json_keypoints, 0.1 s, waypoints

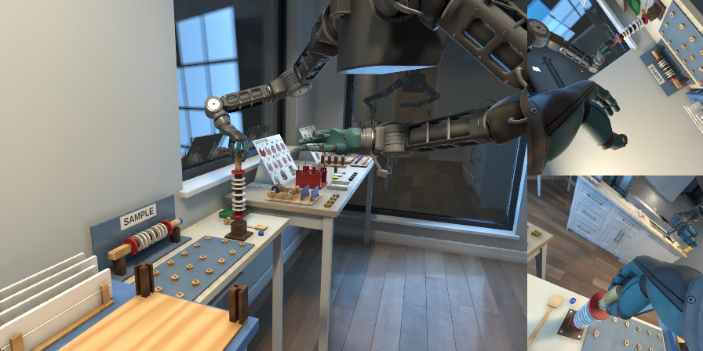R 350 -441 319, 0 0 -100, -78 62 0, 20, tips 15 29 124, 24 64 126, 6 63 125, -10 40 61. L 188 42 430, 97 23 -2, -23 97 -1, 45, tips 15 -17 124, 24 -77 126, 7 -77 125, -10 -40 66. Base. Camera 414 939 557, -12 -97 -22, -99 12 0
{"right": {"points": [349.8, -441.0, 439.4, 365.5, -453.7, 319.4, 334.3, -429.0, 319.3], "thumb": [14.8, 28.7, 124.5], "index": [24.3, 64.1, 125.9], "middle": [6.0, 63.1, 125.3], "ring": [-10.2, 40.4, 61.4]}, "left": {"points": [71.3, 14.6, 432.6, 180.8, 73.6, 429.8, 195.6, 9.8, 430.4], "thumb": [15.4, -16.6, 124.1], "index": [23.6, -76.9, 125.8], "middle": [6.5, -77.2, 125.4], "ring": [-10.1, -40.1, 65.9]}, "base": [0.0, 0.0, 0.000]}

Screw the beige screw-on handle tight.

{"right": {"points": [349.2, -441.0, 439.9, 358.4, -450.8, 320.0, 341.4, -432.4, 319.8], "thumb": [16.7, 44.1, 120.2], "index": [22.3, 55.4, 123.2], "middle": [5.9, 58.5, 123.3], "ring": [-10.2, 40.4, 59.7]}, "left": {"points": [71.1, 14.4, 431.4, 180.5, 73.8, 429.0, 195.5, 9.5, 429.6], "thumb": [15.4, -16.8, 124.1], "index": [23.7, -76.9, 125.8], "middle": [6.6, -77.0, 125.4], "ring": [-9.9, -40.1, 66.2]}, "base": [-0.3, -0.3, 0.001]}
